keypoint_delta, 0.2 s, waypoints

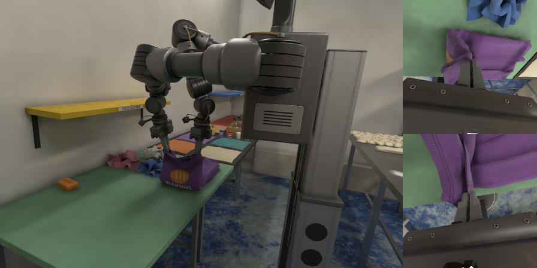R 2 311 941, -7 100 -1, 38 4 92, 3. L -136 310 996, 22 97 14, 37 -22 90, 2. Base. Camera 467, 1 23 97, 100 -6 0

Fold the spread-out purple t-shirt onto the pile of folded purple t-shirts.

R497503498504500500507499508 L501502499499499507496501499 B500500500
